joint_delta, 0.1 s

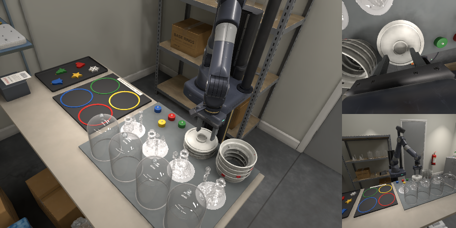R joints -34 33 95 0 52 34, 410 238 90, 0 0 -100, 1 -100 0, 60. Torso joints 518. Base. Camera 1031 569 763, -58 -49 -65, -69 72 8

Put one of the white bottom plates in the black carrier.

R504504500500496496500 B500500500
